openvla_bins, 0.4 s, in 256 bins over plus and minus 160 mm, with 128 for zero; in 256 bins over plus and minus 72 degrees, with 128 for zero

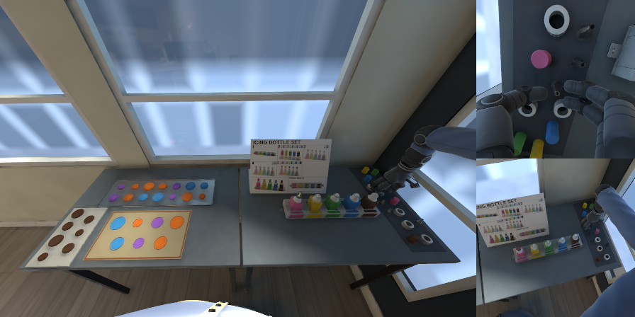R 779 182 857, 1 76 65, -99 8 -8, 25, tips 0 -25 158, 15 23 160, -15 23 160. Base. Camera 1527, -1 -75 -66

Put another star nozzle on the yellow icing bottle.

128 141 139 129 128 128 42 128 128 128 128 128 128 128 128 128 128 128 128
